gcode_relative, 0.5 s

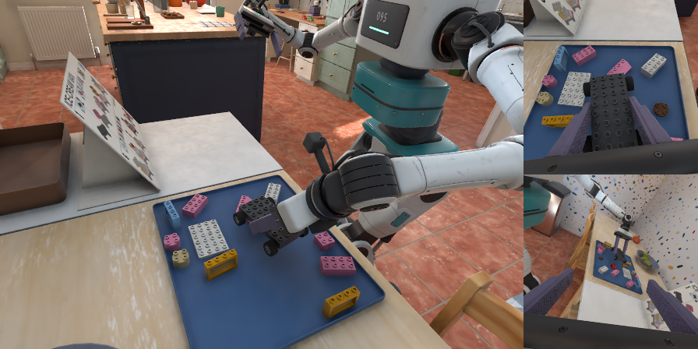R 426 -212 1033, 2 95 -31, 91 11 40, 128. L 518 385 825, 31 -59 -75, -89 -46 0, 63. Camera 642 804 1233, -19 -80 -57, -98 20 5

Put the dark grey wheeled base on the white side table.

T2 G91 G1 X16.5 Y-104.1 Z5.2 A0.4 B0.0 C18.3 S52.8
